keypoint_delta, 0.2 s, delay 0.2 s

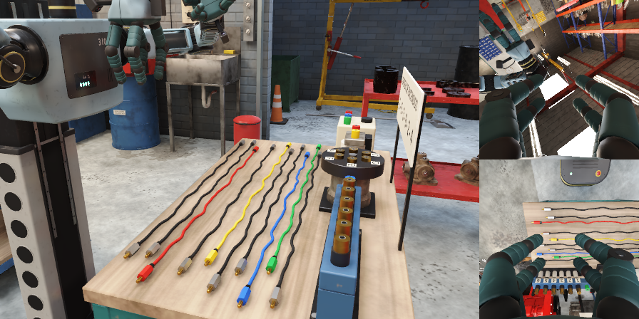R -169 86 670, 0 100 0, 30 0 95, 40, tips 19 -28 131, 19 28 131, -19 28 131, -19 -28 131. L -67 -52 908, 4 -22 -98, 90 -41 13, 40, tips 19 29 131, 19 -28 131, -19 -28 131, -19 28 131. Base. Camera 417, 0 34 94, 100 0 0

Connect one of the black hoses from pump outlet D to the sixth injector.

R500500500498500496501500505t500500500i500500500m500500500r500500500 L563594579648646622690581550t500500500i500500500m500500500r500500500 B500500500
